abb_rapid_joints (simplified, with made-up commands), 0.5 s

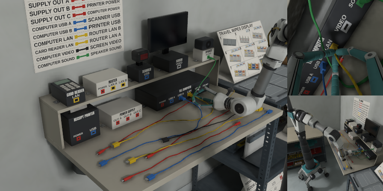R joints 44 75 -121 73 -54 -66 -4, 470 -694 878, 87 -46 -17, -15 8 -98, 2, tips 0 -6 199, 6 4 199, -6 4 199. Torso joints 482. Base. Camera 107 860 1621, 35 -84 -42, -93 -38 -1
MoveAbsJ [43.9,74.6,-121.2,73.4,-53.7,-66.2,-3.9], v10, fine, tool0;
g_MoveTo 1.7;
Set_thumb [0.0,-6.3,199.5];
Set_index [6.4,4.3,198.9];
Set_middle [-6.5,4.3,198.9];
Set_torso [482.4];
Set_base [0.0,0.0,0.0];

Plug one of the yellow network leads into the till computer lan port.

MoveAbsJ [43.5,74.8,-121.0,74.0,-53.7,-66.8,-4.1], v10, fine, tool0;
g_MoveTo 2.1;
Set_thumb [0.0,-8.6,198.7];
Set_index [0.7,1.3,197.2];
Set_middle [-1.8,1.4,197.2];
Set_base [0.1,0.0,0.0];
